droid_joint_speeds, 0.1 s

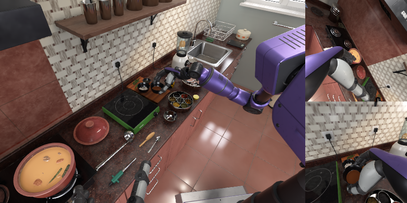R joints -25 19 44 126 16 -67 72, 474 -846 963, 59 8 -80, 13 -99 0, 96, tips 26 18 218, 41 142 219, 11 139 219, -18 75 98, -39 73 89. L joints 49 29 -39 118 -127 65 -69, 738 -25 1317, 0 -96 -27, -91 -11 40, 168, tips 26 18 216, 37 -182 218, 7 -183 219, -22 -184 213, -49 -181 180. Torso joints 618. Camera 663 141 1777, -11 -71 -70, -99 11 4

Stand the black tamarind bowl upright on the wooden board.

[-0.02, -0.01, 0.01, -0.02, 0.01, 0.03, -0.01, 0.51, 0.000, 0.000, 0.000, 0.000, 0.000, 0.000, 0.000, 0.000, 0.000, 0.000, 0.000, 0.000, 0.000, 0.000, 0.000, 0.00, 0.00, 0.00, 0.00, 0.00, 0.00, 0.00, 0.00, 0.000, 0.000, 0.000, 0.000, 0.000, 0.000, 0.000, 0.000, 0.000, 0.000, 0.000, 0.000, 0.000, 0.000, 0.000, 0.000]
